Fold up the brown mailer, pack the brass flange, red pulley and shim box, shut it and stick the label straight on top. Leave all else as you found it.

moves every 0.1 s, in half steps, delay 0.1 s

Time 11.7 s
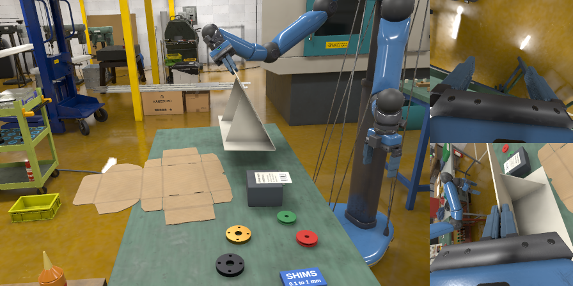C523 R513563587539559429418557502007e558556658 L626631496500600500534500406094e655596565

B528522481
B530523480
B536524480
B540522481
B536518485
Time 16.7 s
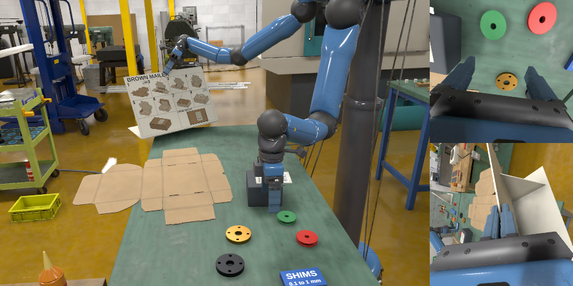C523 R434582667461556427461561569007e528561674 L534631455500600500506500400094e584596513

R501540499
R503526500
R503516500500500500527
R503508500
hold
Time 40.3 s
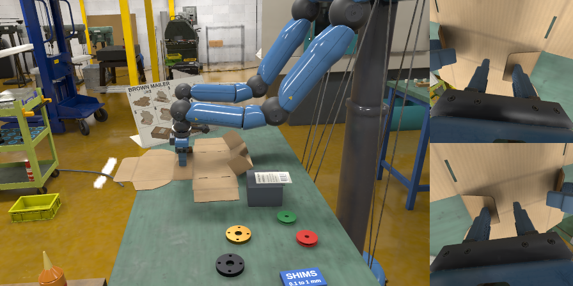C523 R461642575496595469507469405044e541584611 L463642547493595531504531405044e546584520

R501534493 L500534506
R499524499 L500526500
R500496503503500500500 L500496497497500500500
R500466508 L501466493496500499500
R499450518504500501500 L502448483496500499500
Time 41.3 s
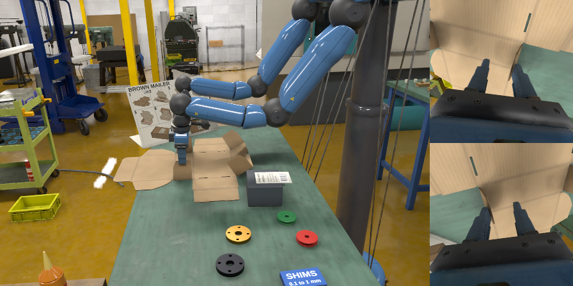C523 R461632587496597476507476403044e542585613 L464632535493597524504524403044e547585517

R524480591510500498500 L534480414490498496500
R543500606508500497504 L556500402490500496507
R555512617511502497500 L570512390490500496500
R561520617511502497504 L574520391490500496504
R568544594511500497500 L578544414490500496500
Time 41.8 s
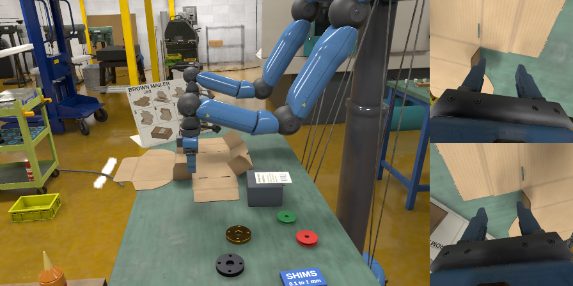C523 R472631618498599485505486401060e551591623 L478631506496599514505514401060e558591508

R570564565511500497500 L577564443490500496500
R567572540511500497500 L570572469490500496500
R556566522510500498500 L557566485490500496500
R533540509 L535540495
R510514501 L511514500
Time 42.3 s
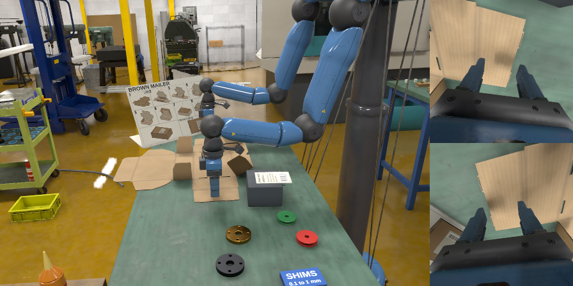C523 R488647628500600493505493400060e567597624 L495647498499600507505507400060e573597509

hold
hold
hold
hold
R503496500 L503496500
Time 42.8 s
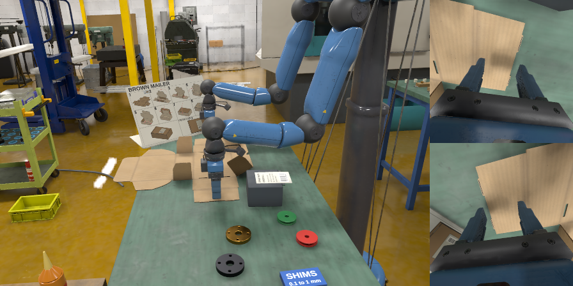C523 R488647628500600494505494400060e567597624 L495647498500600506506506400060e573597509

R504496501
L501498499
hold
hold
hold
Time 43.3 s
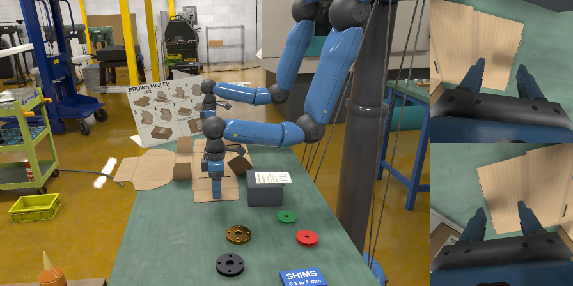C523 R488647628500600494505494400060e567597624 L495647497499600506505506400060e573597509

R499516501 L500518503
R499532504 L499532504
R499528504 L500528503
R499516501 L500516503
R500506494 L500506506
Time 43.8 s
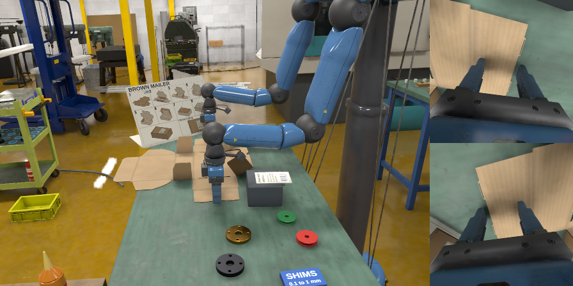C523 R488652629500600494505494400060e567597624 L495652498500600506506506400060e574597509

R502502489 L499502510
R502502486 L499502513500500500500
R501500487 L499500513
R500494492 L500494508
R500488492 L500488508
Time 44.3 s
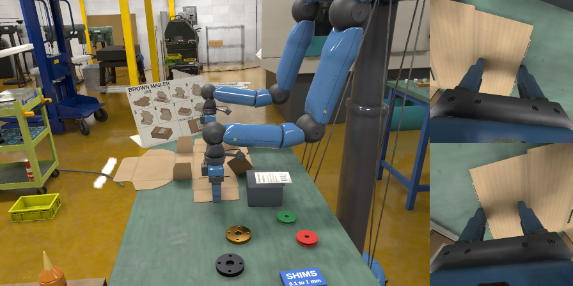C523 R488652627500600494505494400061e567597623 L495652500500600505506505400062e574597510

R501480490 L500480508
R501476490 L500476508
R502474489 L500474511
R502472486 L499472516
R501472482 L499472518
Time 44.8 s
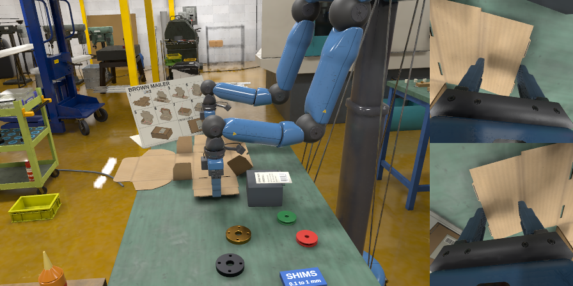C523 R488645625500600495505495400061e567597623 L495645501500600505506505400062e573597510

R502472480 L498472520
R501474479 L498474523
R501476476 L499476524
R501480476 L499480524
R501486482496498499500 L499486518506500500500
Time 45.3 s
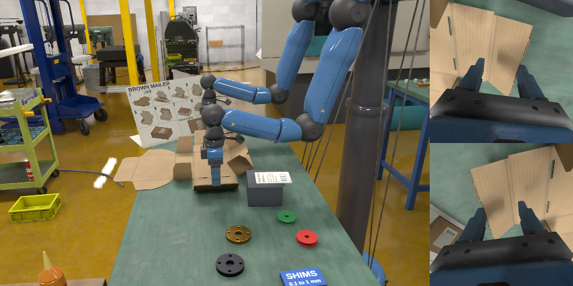C523 R488639621500600495505495400061e566596622 L495639505499600505506505400062e573597511

R499494504487498499500 L500494494513500501500
R498504528476500499500 L502504472524500503500
R497522538463500504500 L502522463536500509500
R498540534456500506500 L503540465541502511500
R501544520456500500500 L502544480543500504500
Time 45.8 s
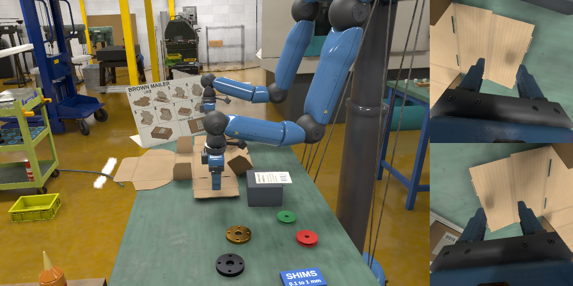C523 R488642627498595470506470405060e566596627 L495642500495596529504529405060e574597506

R500536506461500491500 L500538494539500496500
R499522499477500492500 L497522500524500495500
hold
hold
L503498500500500500500
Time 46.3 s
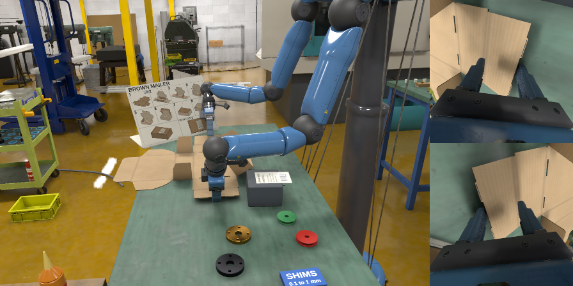C523 R487648628502588453505453412060e563595631 L494648499497588547505547412060e570595503

hold
hold
hold
hold
hold
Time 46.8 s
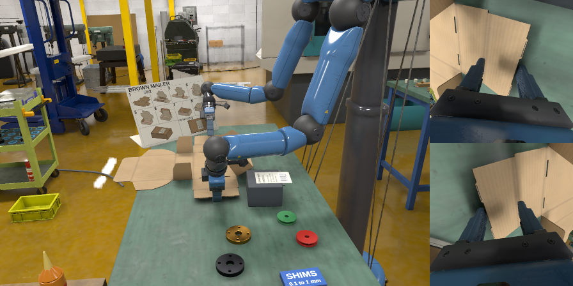C523 R488648628502588453505453412060e563595631 L495648499497588547505547412060e570595502

R500502500 L500502500
hold
hold
hold
R500486489499498499500 L499486513
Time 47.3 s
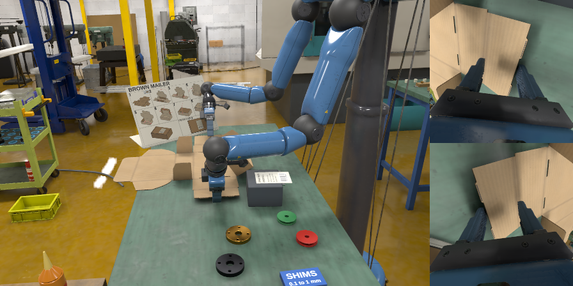C523 R488648628502588453505453412060e563595631 L495648499497588547505547412060e570595502

R501470476496498499500 L498470526503500500500
R500458473493500499500 L500460530507500501500
R503452473492500500500 L501452528510502501500
R503444467492500506500 L500442533507502507500
R504438460493500513497 L497436538505500515497
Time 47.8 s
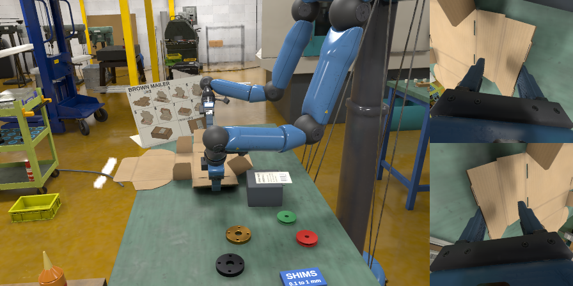C523 R488636620501586448506448415060e564595629 L494636506495586551503551414061e571596504

R507438454495500520500 L500438544502500521500
R508440450498500526492 L503440549499500524491
R508444445498500526500 L502444557498500526500
R506450438501500523492 L501450564498500523492
R505462430503500514500 L495462570496500513500
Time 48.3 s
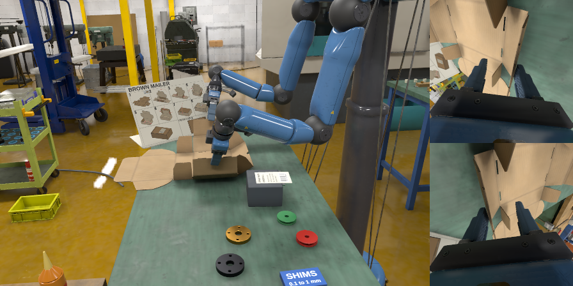C523 R489620606483584448517450415044e574598624 L495620521477583550493550413044e581598510

R504472425504500504496 L493472575494498503496
R501484422508502500500 L491484577491498497500
R501492422511504500500 L493494578489498498500
R503500429511504500500 L494502571489496498500
R505506439510502498500 L498506561490496499500
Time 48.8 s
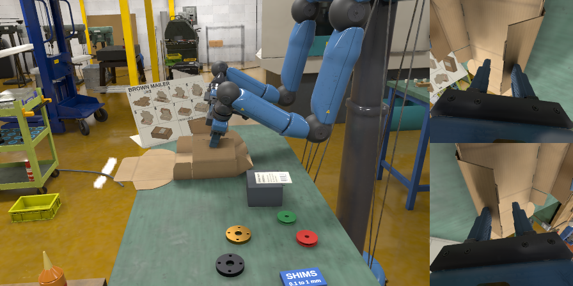C523 R490616586480588456515459410040e574598619 L493617541476588541495541409040e580598514

R504508457507502498500 L499506542493498499500
R501504484 L499504516
R498494537497498500500 L502494463503502500500
R495486585494498500503 L505486415504502501504
R494498609494500500500 L507496392504502501500
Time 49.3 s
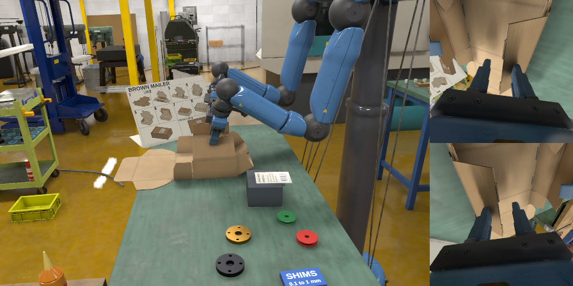C523 R490616589480588458515460410040e573598620 L493616538476589539495539408040e579598514

R494514615497498500509 L507514387506502500510
R497528606 L508528395
R496530592500500500500 L507530408500500500500
R501504566 L510502433
R506470541501502501505 L511468459497498500496
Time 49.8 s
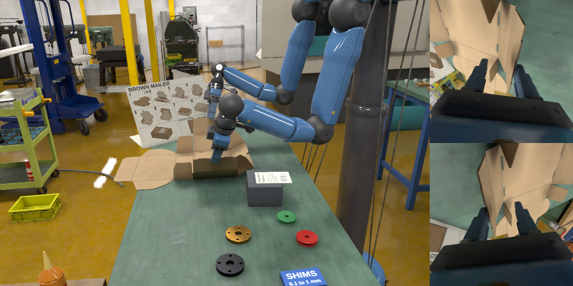C523 R489620615481587456515458411049e573598625 L495620512476588542495542409050e580598509

R504450507507504504500 L497450483493494502500
R498450473514506505504 L475452504489492500493
R491472437520504499500 L441476522486496492500
R485500410521502492504 L415504533485500484494
R482516396518502492500 L401520539486502474500
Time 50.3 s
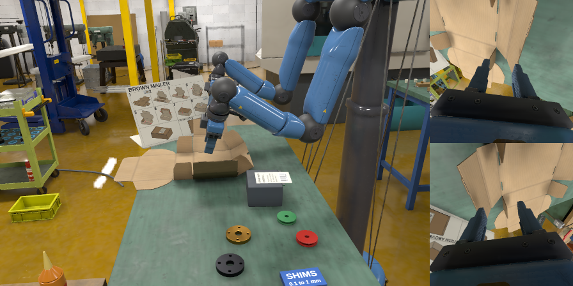C523 R488612604479593469512471405062e569597622 L484612514479593532500532405039e566594508

R481522392518502495504 L398526539486504468497
R490536408515504498500 L416532537488504469500
R498550432511504500500 L440536532488504472500
R504558446511502500504 L453538527489502473500
R504562463511502500500 L461538524489502476500
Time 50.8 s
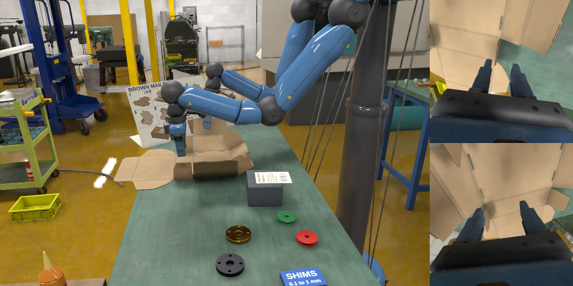C523 R485623581481597483509485402070e567596614 L463622524508598521504520402036e537578513

R505568477511502500500 L465538522489502482500
R505572486513502498500 L468538520490500485500
R503574494513504498500 L481524512493500490500
R501578501515504498500 L493508504
R504568501511502500500
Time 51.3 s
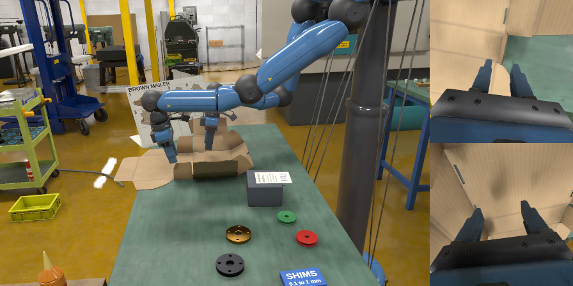C523 R486644578483599497506498400070e569597612 L457629528521597513505512401036e524564517

R503550500
R503536500
R501528501
R500516500
hold
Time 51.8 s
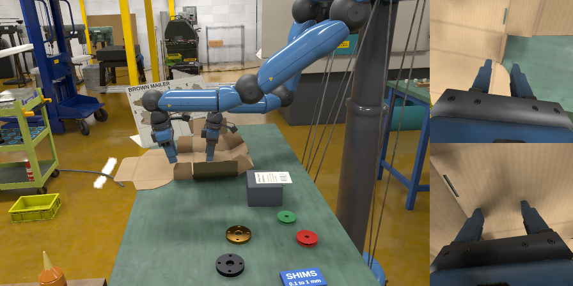C523 R487651578482598499505500400070e569597612 L457629528520597513505512401036e525564517

hold
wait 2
R500514500500500500500 L497500500
hold
hold
L500518503501500499500
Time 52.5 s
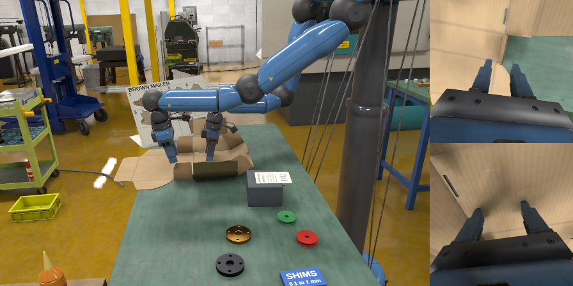C523 R487651578482598499505500400070e569597611 L457629528520597513505512401036e525564517

L504534507503498500494
L507542507
L507546507501500499488
L504546507
L504542507500500500494
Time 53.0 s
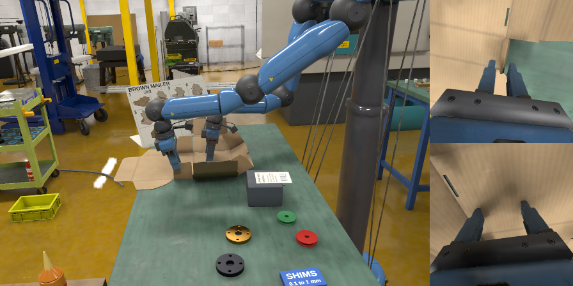C523 R487651578482598499505500400070e569597611 L459640530521597515506514401024e524564517

L504530504
L501516501500500500482
hold
L497504500
hold
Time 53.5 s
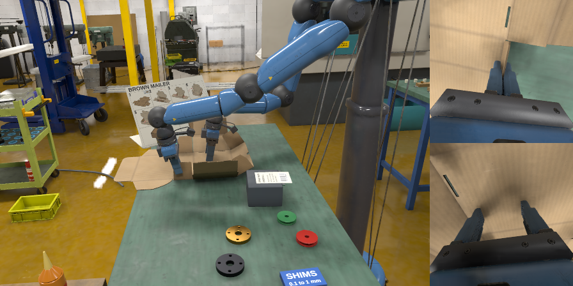C523 R487651578482598499505500400070e569597611 L460644530520597515506514401006e524564518

L497504500500500503500
L500500500498500511500
L503496500497500521500
L504494501497500524500
L506494503495500526500
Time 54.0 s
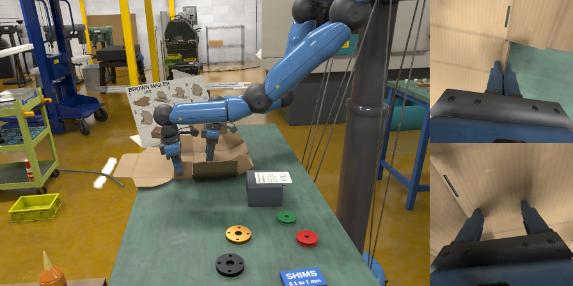C523 R486651578482598499505500400070e569597611 L461642530509599513505513401006e535575518

L509492503494498533500
L514490502493498543500
L519490504492498550500
L521490503492498553500
L524494503493498551500
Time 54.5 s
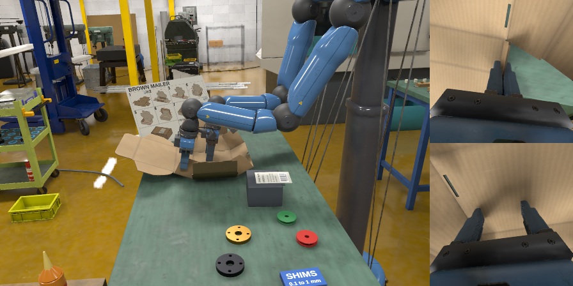C523 R486651578482598499505500400070e569597611 L465639531474596507502508400006e555590518

L524496503493498548500
L524500503493496548500
R501514501500500500488 L526502502493496548500
R500486500 L520504502494498533500
R500448500500500497477 L510506501498500511500
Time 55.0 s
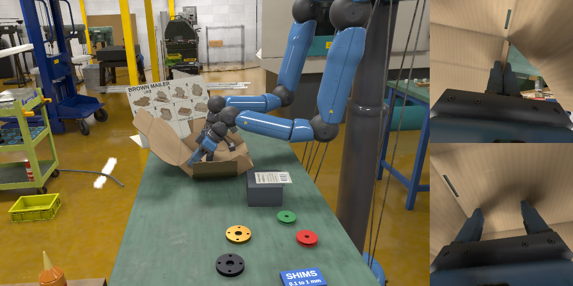C523 R487650578482598499505500400070e569597612 L472636532432573499503502400006e589600515

R497406500497496494500
R499384504497492489466
R487396532495490485500
R470426568494488483490
R462458588492488488500
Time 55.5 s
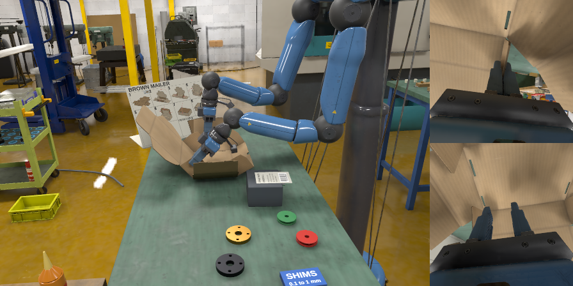C523 R484625585492600494512495401034e560594611 L472636532432573500503502400006e590600515

R463480586493488493500
R475492559494492497500
R489496523
L501508499500500500500
R500500497501500501500
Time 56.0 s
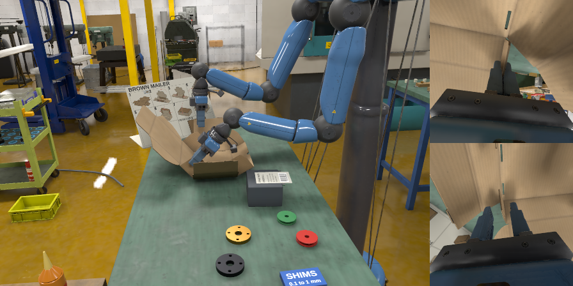C523 R479623598496599489518490402034e555592616 L472636532432573499503502400006e590600515

hold
R494506497503502497500
R491514495504504493495
R494532492504504487500
R501552493504502484490
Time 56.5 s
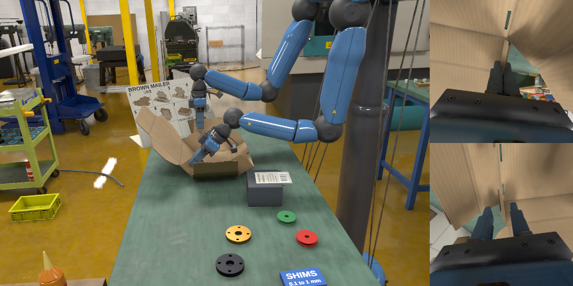C523 R477626597501600492515492402030e552591615 L472636532432573499503502400006e590600515

R507562496504500484500
R508562497504498484494
R504546498502498489500
R501524499501500496482
R500510500
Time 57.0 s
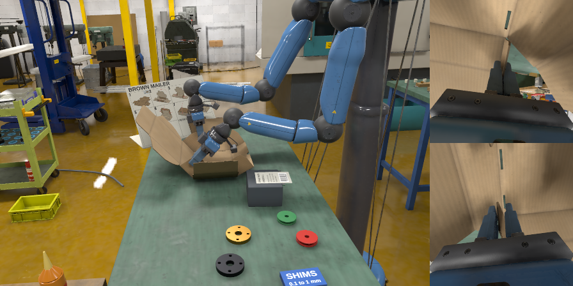C523 R479639596512599495515493401011e550590614 L472636532432573499503502400006e590600515

hold
hold
L500508500500500500524
hold
hold
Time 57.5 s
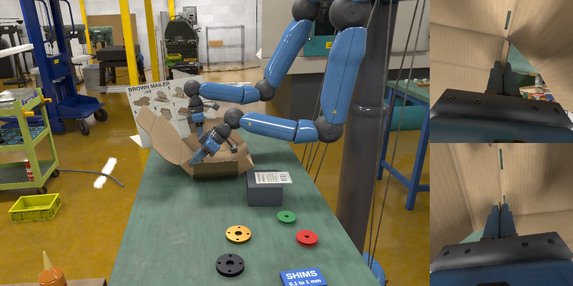C523 R479640596512599495515493401006e550590614 L472637532432573499503502400014e590600515

hold
L500498500
L513486501
L530470500
L535460500
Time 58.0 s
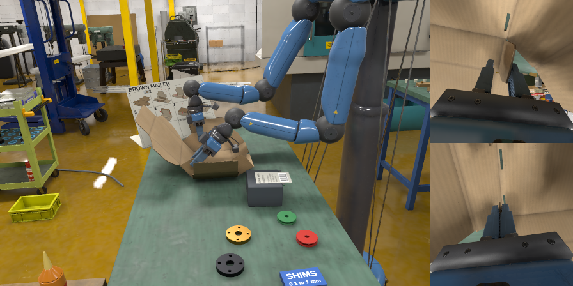C523 R479639596512599495515493401006e550589614 L475634532431573499503502400030e593600515

L537458502
L540446507500498503500
L544428514502496510500
L560418518503494514500
L581420518503494514500
